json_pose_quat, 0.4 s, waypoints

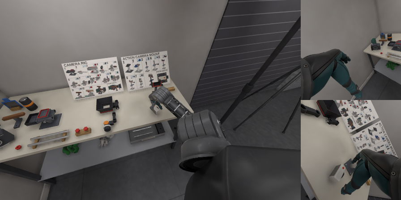R 162 -636 952, -28 -19 -94, 65 -76 -4, 59, tips 15 -4 124, 15 98 126, 6 43 74, -10 40 66. L 632 82 1276, 13 -15 -98, -99 5 -14, 96, tips 15 12 123, 21 -106 124, 4 -106 125, -13 -107 122. Base. Head -86 46. Camera 166 -80 1570, 5 -69 -72, -100 -7 0
{"right": {"position": [0.162, -0.636, 0.952], "rotation": [0.040, 0.924, 0.342, -0.168], "gripper": 0.059, "thumb": [0.015, -0.004, 0.124], "index": [0.015, 0.098, 0.126], "middle": [0.006, 0.043, 0.074], "ring": [-0.010, 0.040, 0.066]}, "left": {"position": [0.632, 0.082, 1.276], "rotation": [0.004, 0.681, -0.725, 0.098], "gripper": 0.096, "thumb": [0.015, 0.012, 0.123], "index": [0.021, -0.106, 0.124], "middle": [0.004, -0.106, 0.125], "ring": [-0.013, -0.107, 0.122]}, "base": [0.000, 0.000, 0.000], "head": [-1.500, 0.806]}

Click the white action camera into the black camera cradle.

{"right": {"position": [0.144, -0.639, 0.949], "rotation": [-0.038, 0.937, 0.342, 0.065]}, "left": {"position": [0.632, 0.081, 1.276]}, "head": [-1.497, 0.806]}
